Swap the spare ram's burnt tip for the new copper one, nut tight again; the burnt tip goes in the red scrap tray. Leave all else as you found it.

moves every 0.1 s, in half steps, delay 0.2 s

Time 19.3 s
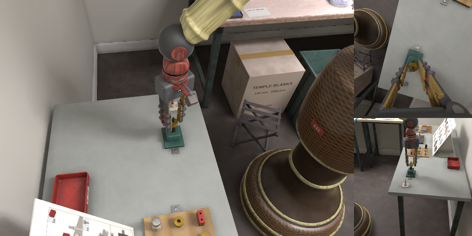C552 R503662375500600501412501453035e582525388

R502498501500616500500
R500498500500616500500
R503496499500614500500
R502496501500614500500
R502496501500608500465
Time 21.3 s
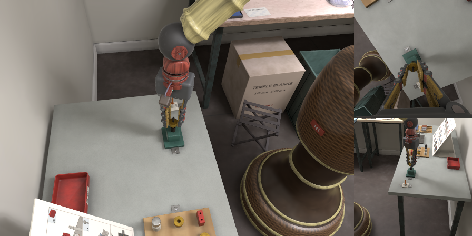C552 R503662375500600500403501524026e582525389

R502498501499384502500
R502498501500384500500
R502498501499384502500
R503498502499384502500
R503498502499386502500
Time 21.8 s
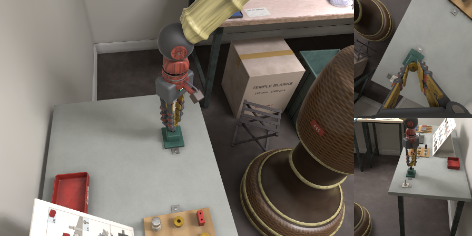C552 R503662375501600500438501421026e582526389

R504498500500386500500
R504498500500384500500
R504498500500384500500
R503498502500386500500
R503498502500386500500
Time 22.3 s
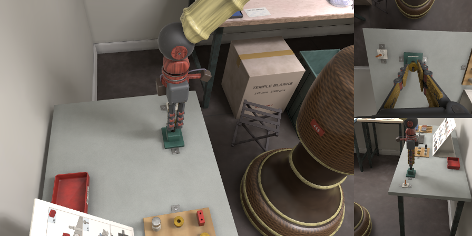C552 R503662375500600500537500407026e582525389

R503498502500384500500
R503498502500384500500
R503498502500384500500
R503498502500384500500
R503500502499384502500
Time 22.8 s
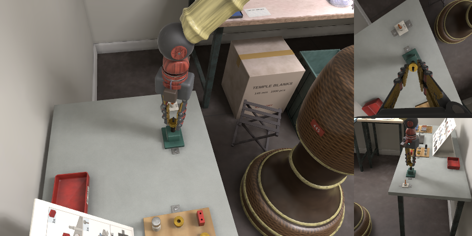C552 R503662375500600500599500485026e582526389

R503500502499386502500
R503500502500386500500
R503500502500384500500
R503500502499384502500
R503500502499392502510
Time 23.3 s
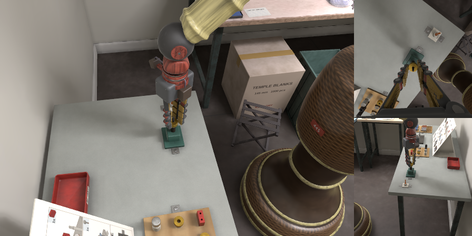C552 R503662375501600500563500577026e582526389

R502500504500430500509
R502500504500472500500
hold
R502496501499508502500
R500494500499546502500
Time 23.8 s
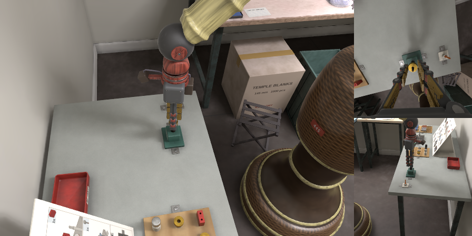C552 R503663375501600500505500600032e582526389

R503496499500588500500
R502496501500610500500
R502496501500614500500
R502496501500616500500
R503498499500616500500
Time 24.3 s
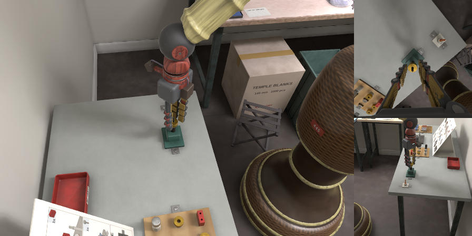C552 R503662375500600500563500578035e582526389

R501496498500616500500
R502496501500616500500
R502496501500614500500
R502498501500614500500
R502496501498616499500
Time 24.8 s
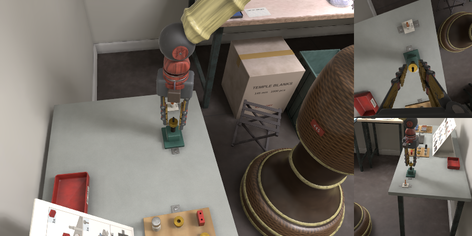C552 R503662375500600500599500484035e583525389

R502496501498616499500
R502496501500616500500
R503498499501614498500
R503498499500614500500
R502496501500616500500
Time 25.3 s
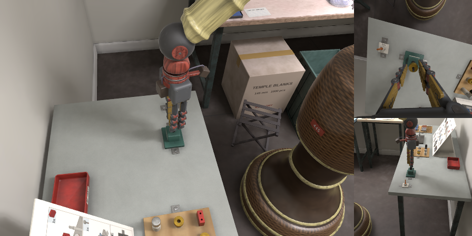C552 R503662375500600500536500407035e583526389

R503496502500616500500
R502496501500614500500
R503496499500614500500
R503496499500616500500
R502498501500616500500
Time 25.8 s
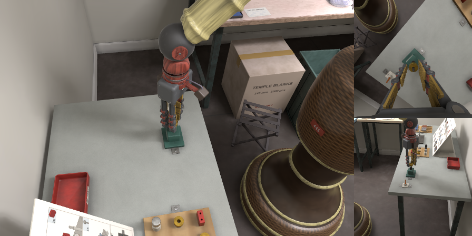C552 R503662375500600500438500421035e582526389

R502498501500616500500
R502496501500614500500
R503496499500614500500
R503496499499616502500
R504496500499616502500
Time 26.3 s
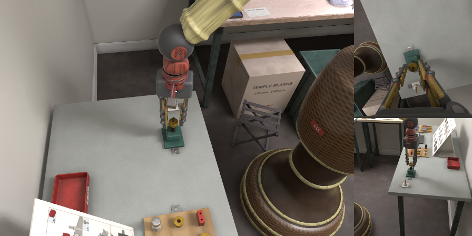C552 R503662375501600500401501514035e582526389

R503496502500614500500
R502496501500608500465
R500498500500570500500
R502498501500528500500
hold
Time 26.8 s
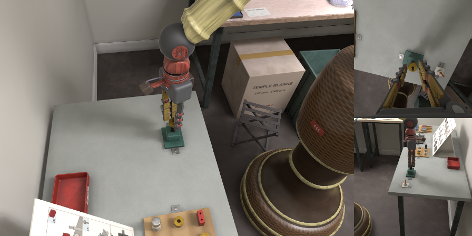C552 R503662375500600500451500587035e583526389

hold
hold
hold
hold
hold
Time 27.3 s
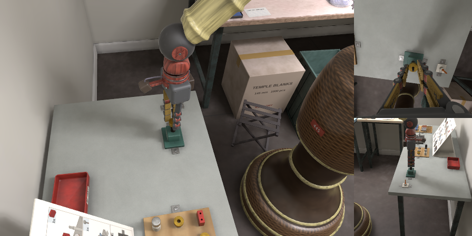C552 R503663375500600500462500593027e583526389

R502496501500454500500
R501496503500406500500
R502496501500386500500
R502496501499386502500
R502496501499384502500
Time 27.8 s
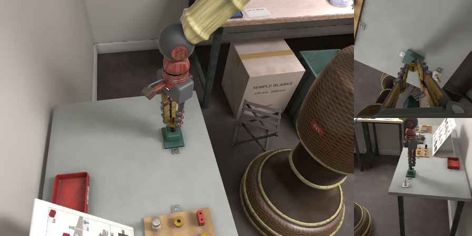C552 R503662375501600500427501569026e582526389

R502496501500384500500
R502496501502384501500
R502496501499386502500
R502496501499386502500
R503496499499384502500
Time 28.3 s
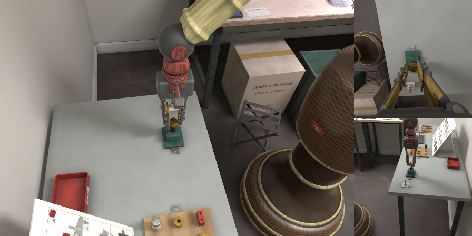C552 R503662375500600500404500472026e582526389

R503496499500384500500
R504496500500384500500
R504496500499384502500
R504496500500386500500
R504496500500386500500
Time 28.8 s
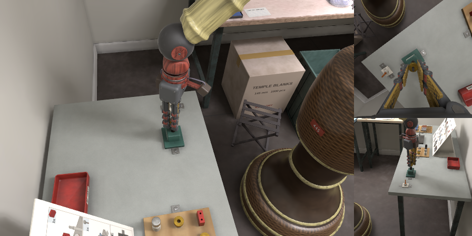C552 R503662375500600500476500403026e583526389

R504496500500384500500
R504496500500384500500
R503498502500384500500
R503498502500386500500
R505498503500386500500
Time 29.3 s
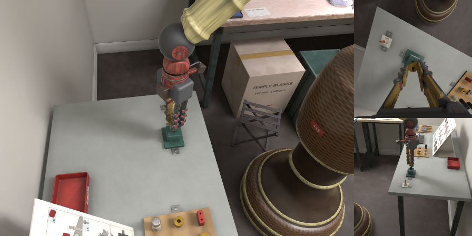C552 R502662375500600500571500430026e583526389

R505498503502384501500
R505498503502384501500
R503498502502384501500
R503498502500384500500
R503498502500386500500
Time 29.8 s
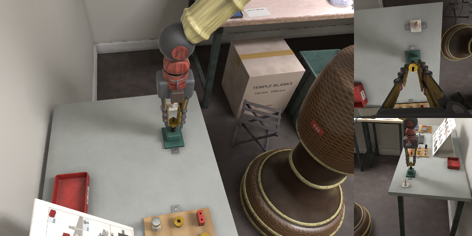C552 R503662375500600500597500526026e583526389

R502498504500386500500
R502498504502384501500
R502498504500392500500
R503494502500432500500
R502492501500474500500
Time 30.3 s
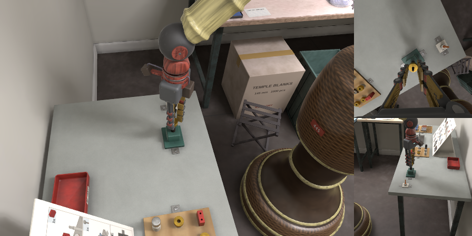C552 R503662375500600500527500596026e583526389

R502488501
R502486501
R502488501
hold
hold
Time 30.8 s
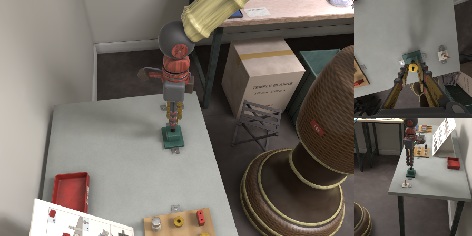C552 R503661375500600500506500600026e583525389

hold
hold
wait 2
R503494499
hold
hold
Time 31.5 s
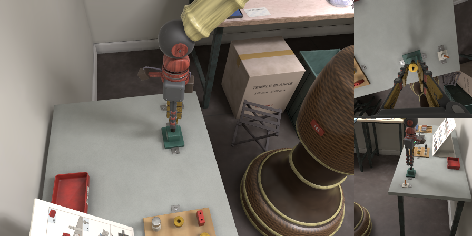C552 R503661375500600500507500600026e583525389

hold
R502482501
R502466501
R502456501
R506460501
R516466496
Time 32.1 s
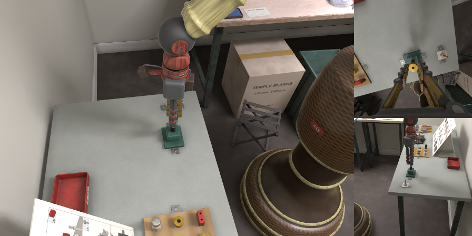C552 R503657375500600500507500600026e585523389

R533474488
R563494477
R582514473
R582542473
R563566477
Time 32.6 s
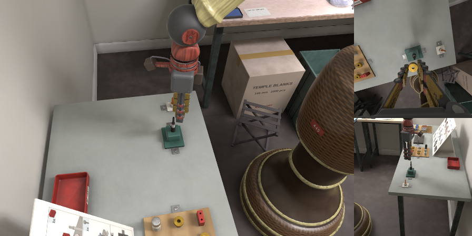C552 R509651372500600500507500600026e591517388

R538588488
R516596496500502500500
R506586501
R503566502
R503542502
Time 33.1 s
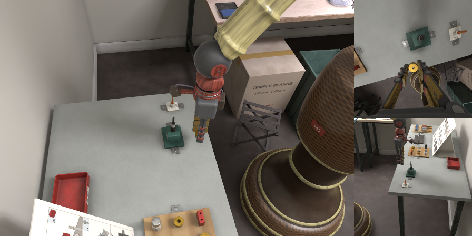C552 R523670367501600501507499600026e590522384

R503528502
Re479514496
R501502503
R502498501
hold
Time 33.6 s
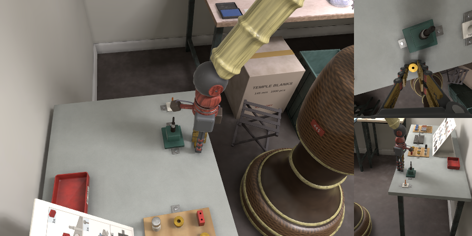C552 R523681367500600500507500600026e585529383

R502498501500500500514
hold
hold
hold
hold
hold
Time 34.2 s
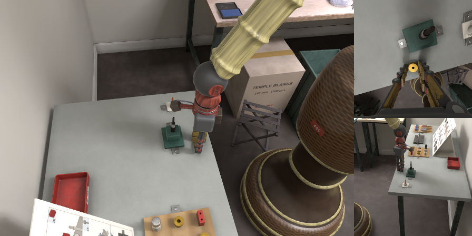C552 R523681367500600500507500600035e585529382

hold
hold
R502480501
R502464501499500502490
R499452502502502513500
R500454504504506524500
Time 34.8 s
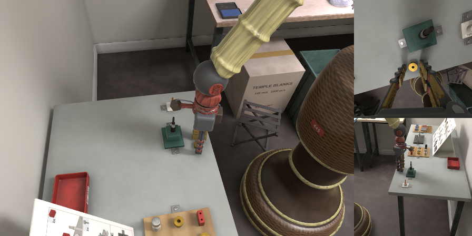C552 R524681367500600500507499600040e585528383

R498450503506508529500
R499450502506508532500
R495450501505508534500
R493454503505508534500
R487456506505508534500
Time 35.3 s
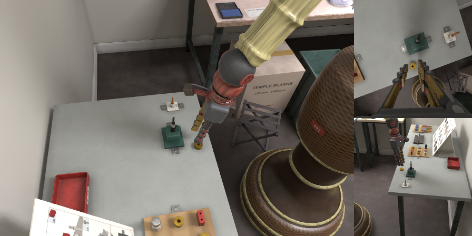C552 R523668368477597505513498599030e597517383

R482458510505510534500
R474462512505510534500
R467468515505508534500
R462474519505508534500
R462476519506508532500
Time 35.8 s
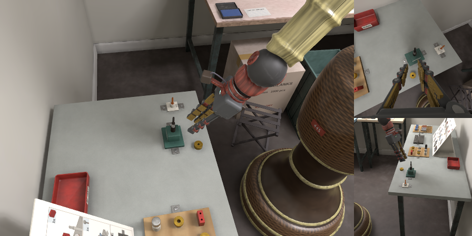C552 R518658369450586512521498598030e615518384

R469478516505508526500
R479482511504506521500e513528501
R490488508e501512498
Re497506498
hold
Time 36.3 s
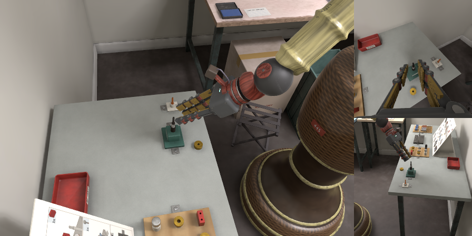C552 R510653372433572519527500596030e625529387

hold
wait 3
R500498504
hold
hold
hold
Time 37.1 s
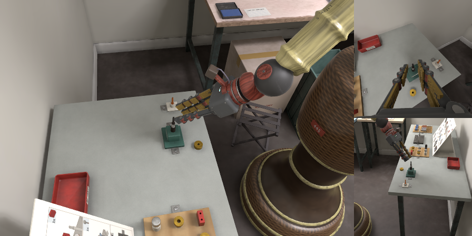C552 R510653373433572519527500596030e625530387

R495506504499500502487
R490516505
R487524506e472518492
R487522506e469514490
R487520506e470514491
R490518505e475514494
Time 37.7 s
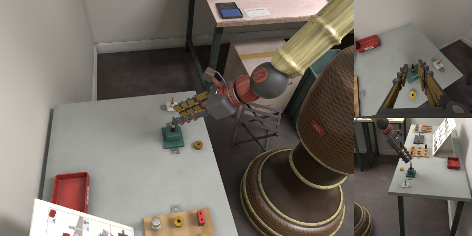C552 R508656374433571519527500596027e623532387

Re483510494
R499498502
hold
R502498501500500500483
hold
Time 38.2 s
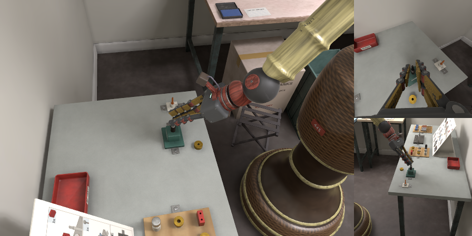C552 R505660374433571519527500596017e619534386

hold
hold
hold
hold
hold
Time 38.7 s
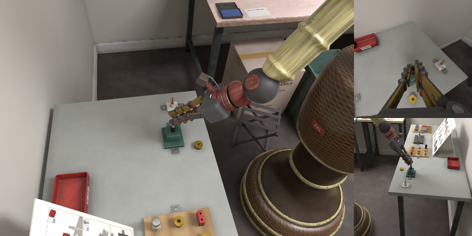C552 R505661374433571519527500596006e619534386

hold
hold
hold
hold
hold
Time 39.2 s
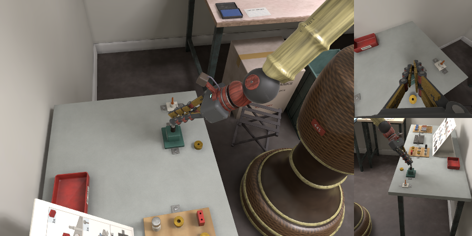C552 R505661374433571519527500596005e619534386

R502476504
R501456503
R493448496500498500500
R481462486
R454486467500494500500
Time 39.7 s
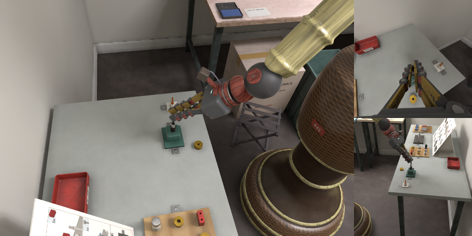C552 R505655374432571519527500596005e620531386

R432504449500492500500
R422512440500490500500
R420508439499488502500
R422506443499488502500
R422504443499488502500
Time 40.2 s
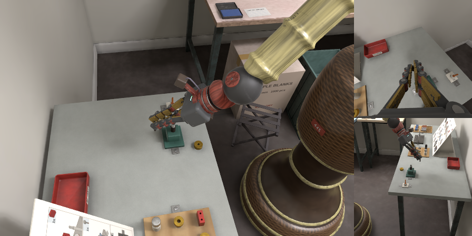C552 R489654363432572515521499598005e609532381

R422504440499488502500
R420504439499488502500
R420504439499490502500
R422506440499488502500
R422508440499488502500
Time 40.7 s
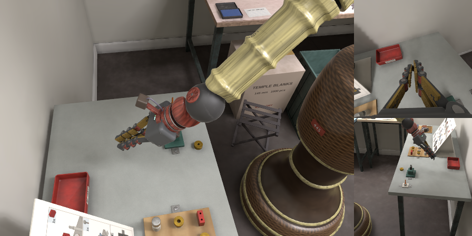C552 R470656349431572509512499599005e593539373

R423512441499488502500
R425518443499490502500
R429522447499490502500
R442518457498490503500
R459512471498492503500
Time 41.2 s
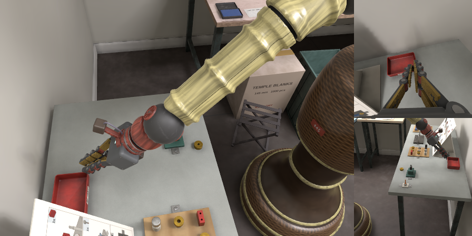C552 R447661332431572502502499600005e577550365

R482502487
R497496498
hold
hold
hold
